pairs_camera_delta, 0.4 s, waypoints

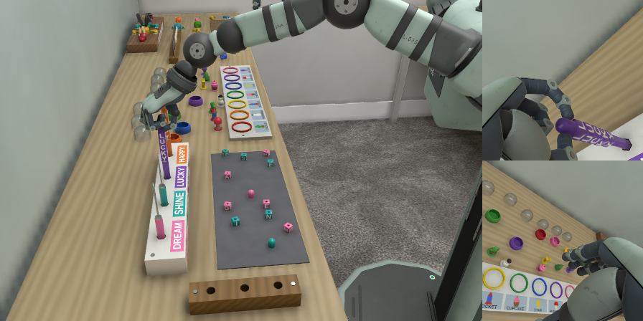R 86 -436 1168, 1 84 54, -89 -24 39, 81, tips 13 -10 103, 18 89 104, 3 90 105, -11 90 102. L -176 -63 902, 1 84 54, 96 -17 25, 1, tips 8 -29 90, 22 -48 92, 5 -37 60, -9 -34 53. Base. Camera 600, -1 -84 -54

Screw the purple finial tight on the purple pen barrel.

R: position x=+0 y=+0 z=+0 rotation rx=+0.1 ry=-0.6 rz=-0.4 | L: position x=+0 y=+1 z=+1 rotation rx=+0.0 ry=+0.1 rz=-0.1 grip=+5 thumb thumb_x=-1 thumb_y=+4 thumb_z=+0 index index_x=+1 index_y=-5 index_z=+0 middle middle_x=+0 middle_y=+0 middle_z=+0 ring ring_x=+0 ring_y=+0 ring_z=+0 | base forward=+0 left=+0 turn_left=-0.1
